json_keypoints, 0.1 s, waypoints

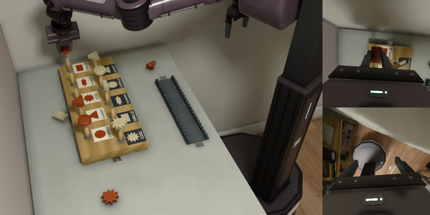R 278 -131 868, 0 0 -100, 0 -100 0, 110. L 586 523 937, 33 -14 -93, -43 -90 -1, 29. Base. Camera -527 1123 1788, 51 -51 -69, -70 -71 0
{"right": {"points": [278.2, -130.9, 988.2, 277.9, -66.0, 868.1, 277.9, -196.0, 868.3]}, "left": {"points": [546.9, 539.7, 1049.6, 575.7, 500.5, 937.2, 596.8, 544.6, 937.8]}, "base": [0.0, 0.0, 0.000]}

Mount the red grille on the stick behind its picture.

{"right": {"points": [278.1, -130.8, 987.8, 277.9, -65.8, 867.7, 277.9, -195.8, 867.8]}, "left": {"points": [546.5, 540.1, 1046.9, 581.6, 513.7, 934.7, 590.4, 532.2, 935.0]}}
